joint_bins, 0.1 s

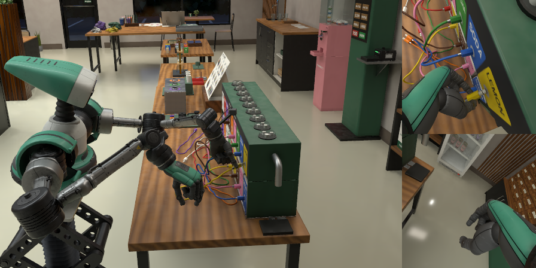R joints 99 83 -69 123 73 -83 48, 475 -328 263, 1 0 -100, 99 -17 1, 14, tips 15 27 124, 15 67 125, 7 43 74, -10 40 66, -21 39 59. L joints 85 15 -62 75 46 -101 154, 655 42 197, 49 -46 -74, 1 -85 53, 4, tips 14 -33 124, 16 -58 125, 6 -45 62, -10 -43 56, -22 -42 51. Torso joints 226. Base. Camera 469 -1383 875, 4 93 -36, 100 -5 -2

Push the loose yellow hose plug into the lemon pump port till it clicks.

128 128 128 128 128 128 128 36 128 128 128 128 128 128 128 128 128 128 128 128 128 128 128 129 127 128 125 128 129 127 0 128 128 128 128 128 128 128 128 128 128 128 128 128 128 128 128 128 128 128
